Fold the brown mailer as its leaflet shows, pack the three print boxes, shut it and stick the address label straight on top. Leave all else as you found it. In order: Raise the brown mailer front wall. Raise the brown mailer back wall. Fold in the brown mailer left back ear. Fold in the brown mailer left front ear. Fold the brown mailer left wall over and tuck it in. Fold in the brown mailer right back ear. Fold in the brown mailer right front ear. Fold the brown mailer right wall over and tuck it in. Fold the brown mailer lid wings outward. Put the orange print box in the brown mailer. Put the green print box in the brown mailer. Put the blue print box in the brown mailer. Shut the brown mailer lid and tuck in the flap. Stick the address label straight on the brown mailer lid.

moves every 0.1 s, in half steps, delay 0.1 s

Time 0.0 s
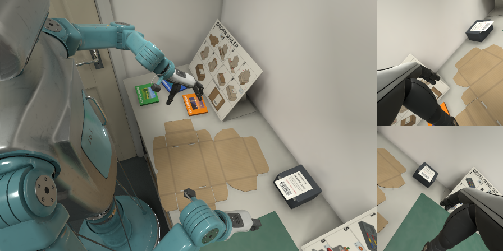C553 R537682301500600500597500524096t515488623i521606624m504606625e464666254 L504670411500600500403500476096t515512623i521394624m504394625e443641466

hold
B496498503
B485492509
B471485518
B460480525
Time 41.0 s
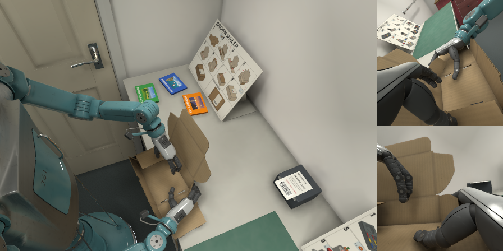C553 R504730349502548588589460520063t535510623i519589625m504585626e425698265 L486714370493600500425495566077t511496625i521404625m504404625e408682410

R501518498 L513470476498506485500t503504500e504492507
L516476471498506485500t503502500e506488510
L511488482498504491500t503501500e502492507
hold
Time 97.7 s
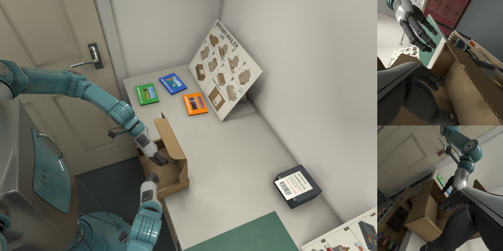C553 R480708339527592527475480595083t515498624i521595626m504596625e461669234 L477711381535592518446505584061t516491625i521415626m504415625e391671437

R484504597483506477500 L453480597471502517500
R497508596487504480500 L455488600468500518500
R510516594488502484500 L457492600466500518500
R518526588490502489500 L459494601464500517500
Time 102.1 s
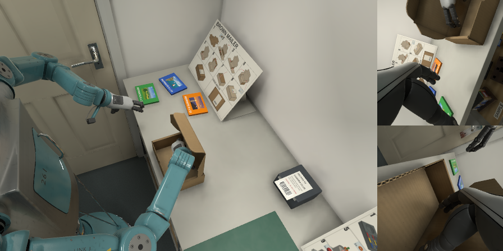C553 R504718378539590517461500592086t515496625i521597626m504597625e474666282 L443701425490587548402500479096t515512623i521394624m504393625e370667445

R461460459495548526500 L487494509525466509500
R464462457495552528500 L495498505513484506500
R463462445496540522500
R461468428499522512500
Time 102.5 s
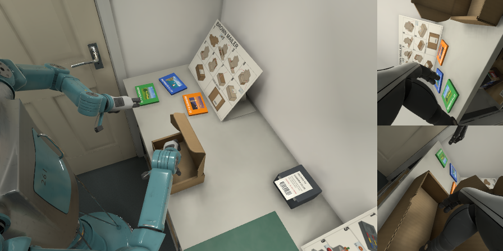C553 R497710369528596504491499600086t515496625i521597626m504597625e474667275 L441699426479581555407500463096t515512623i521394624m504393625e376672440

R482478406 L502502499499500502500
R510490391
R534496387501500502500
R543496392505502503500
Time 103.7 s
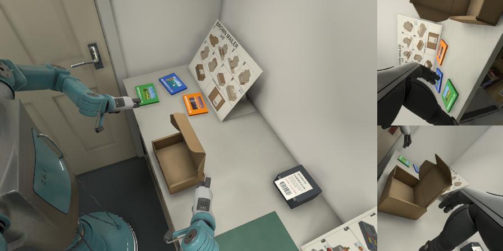C553 R519699328509593535515464592086t515496625i521597626m504597625e467661234 L441700426478581555407499463096t515512623i521394624m504393625e377672440

hold
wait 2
L498500499
hold
hold
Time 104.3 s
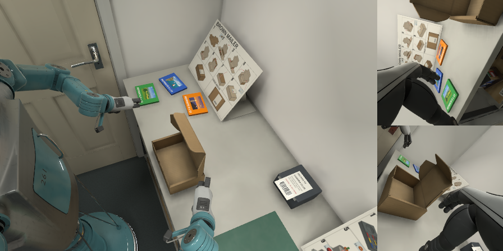C553 R519699328510593535515464592086t515496625i521597626m504597625e467661234 L441700426478581555407499463096t515512623i521394624m504393625e377672440

hold
L500500500 B505499501
B518498503
B532497505
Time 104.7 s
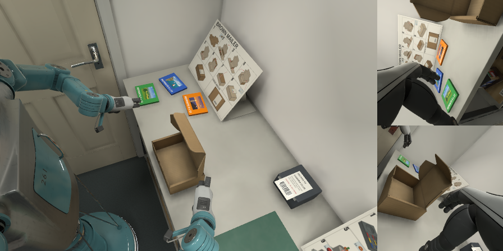C553 R520698329510593535515464592086t515496625i521597626m504597625e468661235 L442699426478581555407500463096t515512623i521394624m504393625e378672440

B538497506
B533497505
B519498503
hold
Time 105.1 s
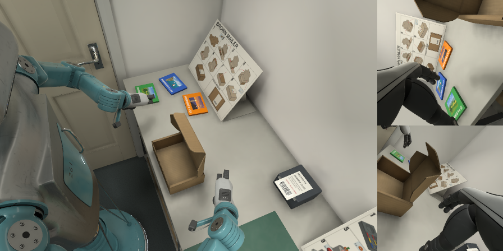C553 R535699336509593535514464592086t515496625i521597626m504597625e483661240 L456700432477581554408499462096t515512623i521394624m504393625e390672444

hold
hold
hold
R502502501
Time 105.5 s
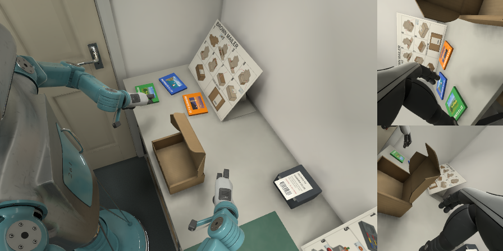C553 R534699335509593535514464592086t515496625i521597626m504597625e485661241 L455700431477581554408499462096t515512623i521394624m504393625e391672445

hold
hold
hold
hold
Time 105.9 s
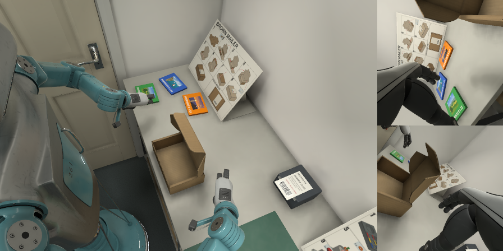C553 R534699335509593535514464592086t515496625i521597626m504597625e485661241 L455700431477581554408499462096t515512623i521394624m504393625e391672445

Li499500500m500502500
Li498500500m499520499
Li496500500m500545486
Li495501500m501555463
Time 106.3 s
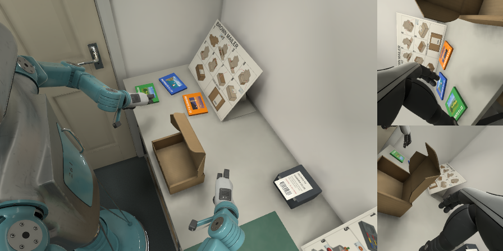C553 R535699335509593535514464592086t515496625i521597626m504597625e485661241 L455700431477581554408499462096t515512623i520394624m504407625e391672445

Li496501500m502540457
Lm501517469
Lm501504487
Lm501501493
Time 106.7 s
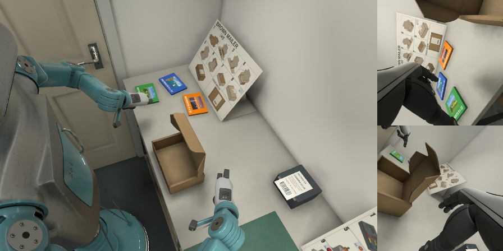C553 R535699335509593535514464592086t515496625i521597626m504597625e485661241 L455700431477581554408499462072t515512623i515395624m506456579e391672445

hold
Lm500500497
hold
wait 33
L547504525488504493500
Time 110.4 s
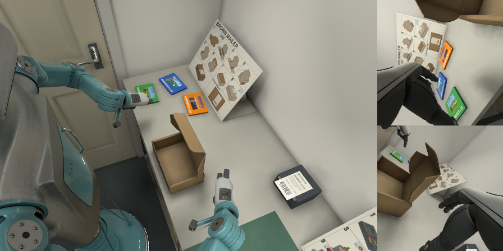C553 R535699335509593535514464592086t515496625i521597626m504597625e485661241 L455700431477581554408499462072t515512623i515395624m506456575e391672445

L596506551475508485500
L615508564469510484500
L617508564468510481500
L617508564468510481500
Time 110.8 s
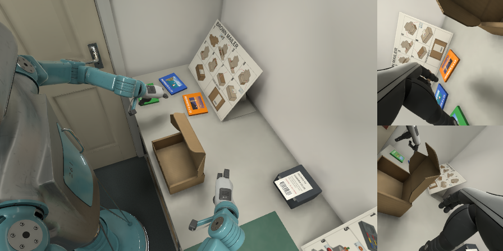C553 R535699335509593535514464592086t515496625i521597626m504597625e485661241 L474702441487590541406501466072t515512623i515395624m506456575e392670446

L617508564468512481500e539486502
L617508564468512479500e551486497
L615510564468510479500e561488489
L607522557470508482500e569490481
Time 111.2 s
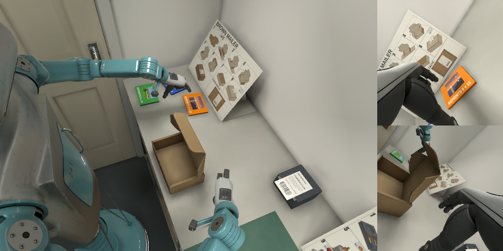C553 R535699335509593535514464592086t515496625i521597626m504597625e485661241 L499704454501598519404507473072t515512623i515395624m506456575e401667446

L592538549476508483500
L560568531485506488500
L529588514
L507564504499500498500
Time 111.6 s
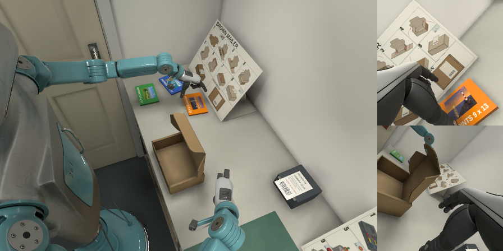C553 R535699335509593535514464592086t515496625i521597626m504597625e485661240 L515715462511599503404511476072t515512623i515395624m506456575e415665442

L502524501
hold
hold
hold
hold
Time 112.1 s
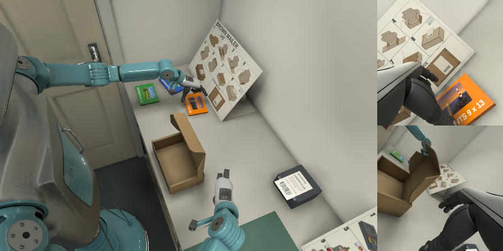C553 R535699335509593535514464592086t515496625i521597626m504597625e485661240 L516720462512599503404512475072t515512623i515395624m506456575e417667439

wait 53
L500522500
L501540498
L504542499499500502500
L510532503499500504500
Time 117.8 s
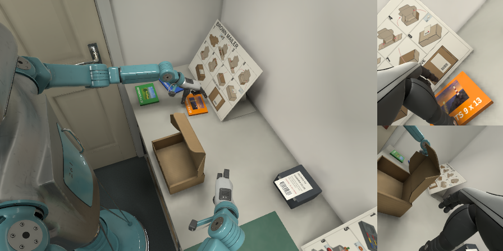C553 R535699335509593535514464592086t515496625i521597626m504597625e485661240 L516726462511599503404512475072t515512623i515395624m506456575e419668437

L512524503497500512500
L508520500497500518500
L504510499498500514500
hold
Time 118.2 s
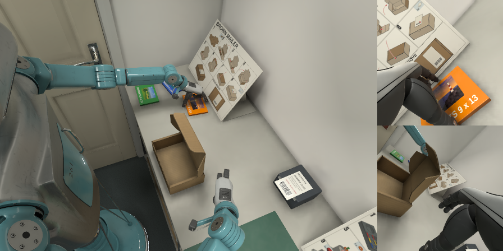C553 R535699335509593535514464592086t515496625i521597626m504597625e485661240 L517730463504600501403504475072t515512623i515395624m506456575e427665433

hold
hold
hold
hold
hold
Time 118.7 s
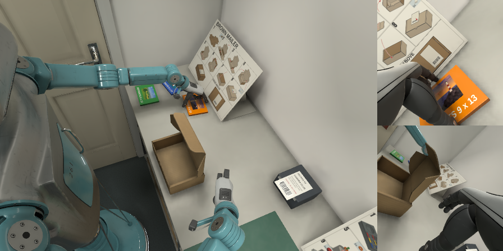C553 R535699335509593535514464592086t515496625i521597626m504597625e485661240 L517731462501600501403501475072t515512623i515395624m506456575e429664433

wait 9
Lt501498501i500506502
Lt500493502i500511502
Lt500488501i500509501
Lt500494501i500502500
Lt500494502i500505502m500500499
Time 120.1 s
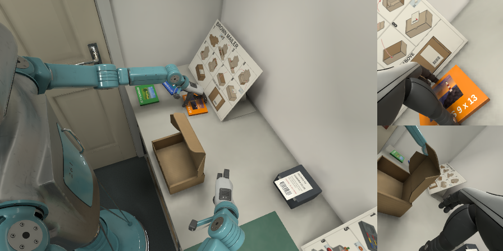C553 R535699335509593535514464592086t515496625i521597626m504597625e485661241 L517730462501600501403501475066t515510623i515401625m506456575e429664433

Lt501490504i500510503m500500497
Lt500488504i500514503
Lm500500497
Lt500487503m500500497
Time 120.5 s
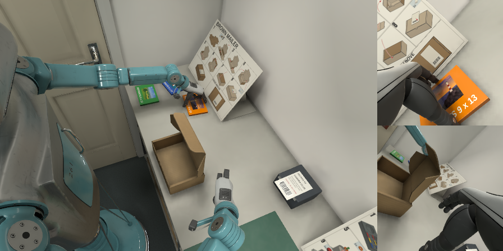C553 R535699335509593535514464592086t515496625i521597626m504597625e485661240 L517730462501600501403501475065t515509624i515402626m506456572e429664433

L498494501m500500497
L498484501m500500497
L500454500
L502424499m500500497
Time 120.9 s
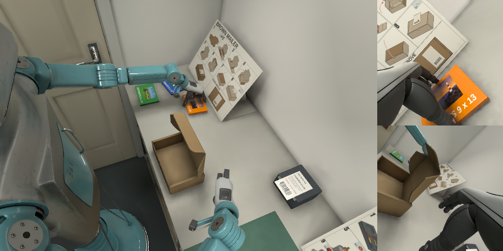C553 R535699335509593535514464592086t515496625i521597626m504597625e485661240 L517728463501600501403501475064t515509624i515402626m506456568e427664434

L502406501
L500404500m500500497
L500434500
L500472500m500499498
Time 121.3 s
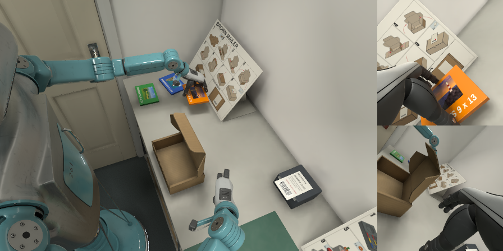C553 R535699335509593535514464592086t515496625i521597626m504597625e485661240 L517709463501600501403502475064t515509624i515402626m506456565e423661439

hold
hold
L463498476500496500500
L424496451500494500500e410530534
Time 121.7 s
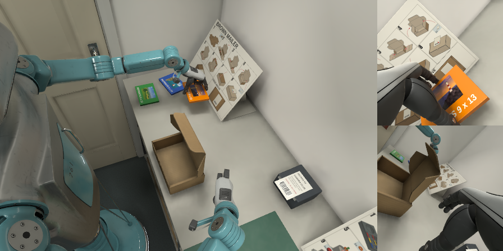C553 R535699335509593535514464592086t515496625i521597626m504597625e485661240 L517708462501600501403501475065t515509624i515402626m506455564e423660440

L399498438499492502500e393528536
L392498432498492501500
L389498427498492501500
L387498426498490501500
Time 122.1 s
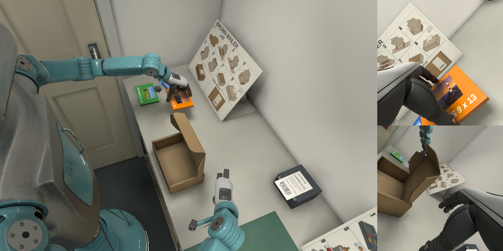C553 R535699335509593535514464592086t515496625i521597626m504597625e485661241 L493707447501600501405501469065t515509624i515402626m506455564e397667448

L390498423498490501500
L394498416498492501500
L416500403499494502500
L447502387
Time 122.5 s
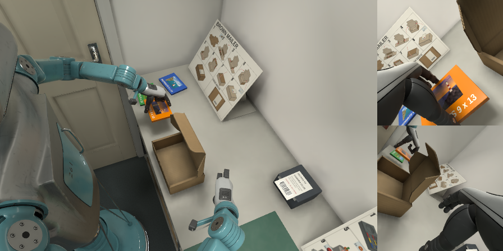C553 R534699335509593535514464592086t515496625i521597626m504597625e485661241 L472707429501600501407501463065t515509624i515402626m506455564e381668448

L484502374
L516502370e575562437
L540502372499498502500e595558424
L551502377e601548415
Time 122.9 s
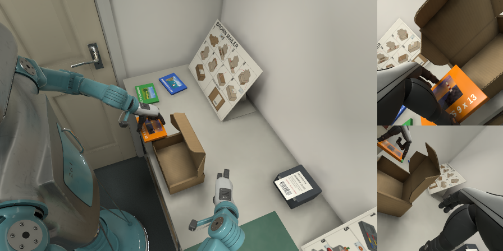C553 R535699335509593535514464592086t515496625i521597626m504597625e485661241 L473708402500600500408500462065t515509624i515402626m506455564e394681435

L561502388
L568502402
L578504424498502499500
L587508445
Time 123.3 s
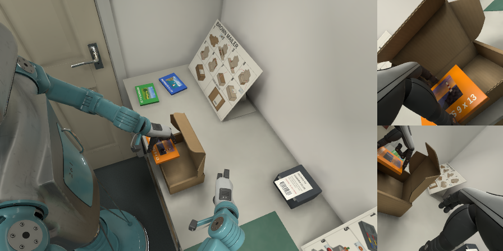C553 R535699335509593535514464592086t515496625i521597626m504597625e485661241 L486708383500600501408500461065t515509624i515402626m506455564e410685422

L573526468
L540552488
L512572501e486510496
L501578504e477512500
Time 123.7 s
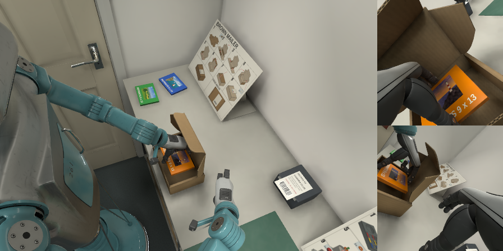C553 R535699335509593535514464592086t515496625i521597626m504597625e485661241 L498716377499600500407500462065t515508624i515402626m506455564e420685412

L499568504e480512499
L498552501e486508496
L498532501
hold
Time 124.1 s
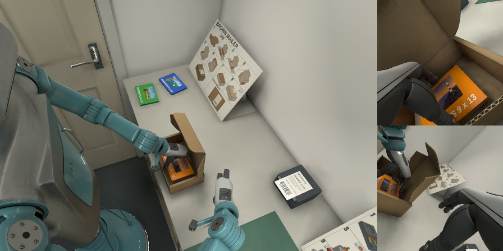C553 R535699335509593535514464592086t515496625i521597626m504597625e485661241 L498729377500600500407500462065t515509624i515402626m506455564e416687411

L500502500
hold
Lt500489503m500500499
Lt500495501i500505501
L500500500t500501500i501500500m500500501
L500498500i500499500m500500501
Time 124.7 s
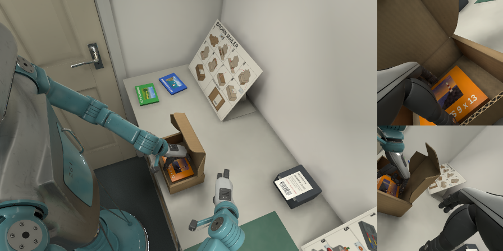C553 R535699335509593535514464592086t515496625i521597626m504597625e485661241 L498730377500600500407500462065t515509624i515402626m506455563e415687411

L500494500t500501500i500499500
L499468502t500502500i500499500
L498432501i500498499
L496410501i500496499m500501502
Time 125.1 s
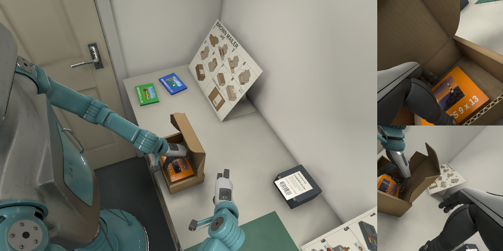C553 R535699335509593535514464592086t515496625i521597626m504597625e485661241 L498727377500600500407500462068t515511624i515400626m506455564e416687412

L492406500i500495499m500501505
L470426511t500501500m500501507e507488520
L433460526i500497499m500500506
L415484546m500500505
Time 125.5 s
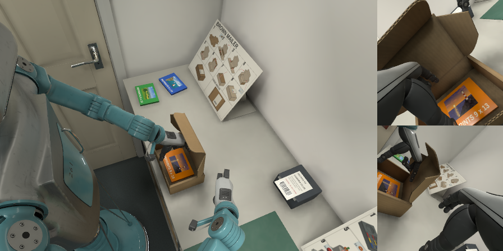C553 R535699335509593535514464592086t515496625i521597626m504597625e485661241 L495709378500600500407500462071t515512623i515396624m506456569e419684414

L416492565500500500500
L428496584502502499500m500500502
L438500601502504499500e404468588
L445500614502504499500e399450593
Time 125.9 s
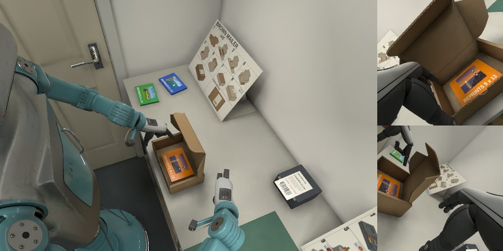C553 R535699335509593535514464592086t515496625i521597626m504597625e485661241 L478706391502600500407501463072t515512623i515395624m506457573e403684427

L452498618501504496500e396436586
L460500618501504496500e401426577
L468500620501502496500e410414567
L473498623503502497500
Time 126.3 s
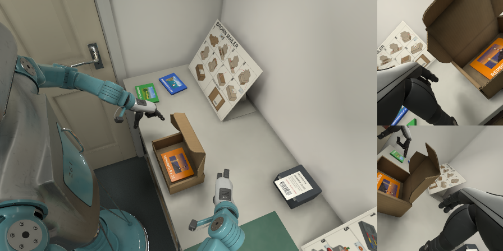C553 R535699335509593535514464592086t515496625i521597626m504597625e485661241 L467706415504600501406504466072t515512623i515395624m506456574e381672445

L475498626503502497500
L475500626502500494500
L475500624502500494500
L478498622501502496500
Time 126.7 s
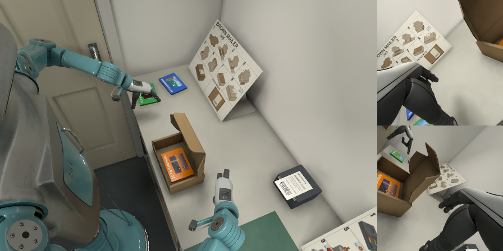C553 R535699335509593535514464592086t515496625i521597626m504597625e485661241 L462706442507600502406507467072t515512623i515395624m506456574e366651455

L478498622501502496500
L477508616502502494500
L480524604
L486552575501502496500
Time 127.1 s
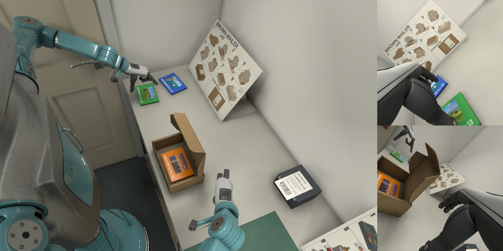C553 R535699335509593535514464592086t515496625i521597626m504597625e485661241 L456707470511599503406511469072t515512623i515395624m506456574e361634459

L494580538
L497574512502500501500
L499536502
hold
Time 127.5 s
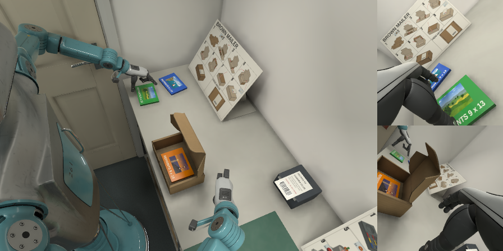C553 R535699335509593535514464592086t515496625i521597626m504597625e485661241 L454720478512599503406512469072t515512623i515395624m506456574e362643457

hold
hold
L500504500
L502520501
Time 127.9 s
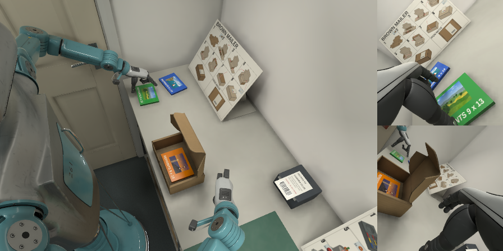C553 R535699335509593535514464592086t515496625i521597626m504597625e485661241 L454720478511599504406512469072t515512623i515395624m506456574e362644457

L502536501
L506538502499500502500
L508532502498500506500
L509526505496500514500
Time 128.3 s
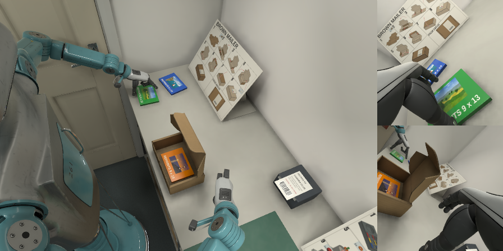C553 R535699335509593535514464592086t515496625i521597626m504597625e485661241 L455726478511599504406511469072t515512623i515395624m506456574e364649456

L508522502493500519500
L506512500494500515500
hold
L500500500
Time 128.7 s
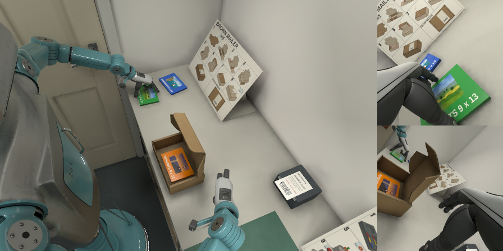C553 R535699335509593535514464592086t515496625i521597626m504597625e485661241 L456731478500600500405500469072t515513623i515395624m506456574e369653456

hold
Lt501497501i500502501
Lt500492502i500508502
Lt500488501i500511501
Lt500495501i500512501
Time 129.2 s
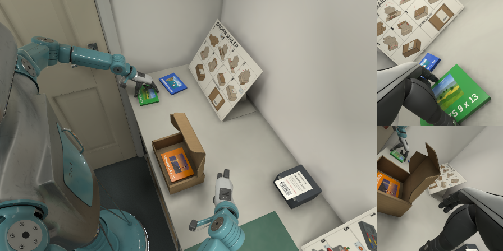C553 R535699335509593535514464592086t515496625i521597626m504597625e485661241 L456731478500600500405500469065t515508624i515399625m506456574e369653456

Lt500496501i500504501
Lt500492503i500507503m500500498
Lt500485503i500511503m500500497
Li501513503m500500497
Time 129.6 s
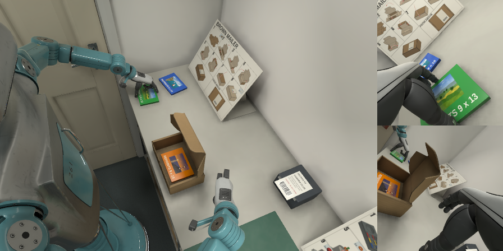C553 R535699335509593535514464592086t515496625i521597626m504597625e485661241 L456730478500600500405500469064t515507624i515400626m506456572e369653456

Lm500500497
Lm500500497
L500502500m500500497
L500494500
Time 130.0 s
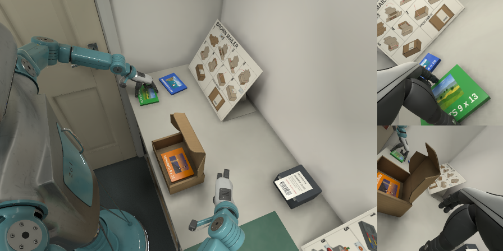C553 R535699335509593535514464592086t515496625i521597626m504597625e485661241 L456730478500600500405500469063t515507624i515401626m506456569e369652456

L500480500i500512502m500500497
L502448501
L500418500t501488502m500500497
L500404500
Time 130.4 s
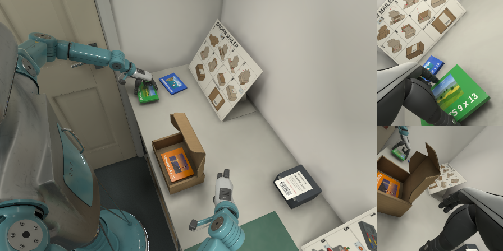C553 R535699335509593535514464592086t515496625i521597626m504597625e485661241 L456723478500600500405500469063t515506625i515401626m506456566e368649457

L500408500m500499498
L500442500
hold
hold
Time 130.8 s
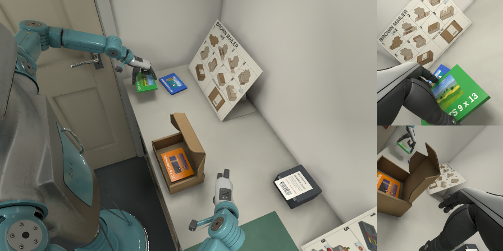C553 R535699335509593535514464592086t515496625i521597626m504597625e485661241 L456708478500600500405500469063t515507624i515401626m506455563e365639459

hold
L514498446500498500500
L529496392500496500500
L536494367500494500500
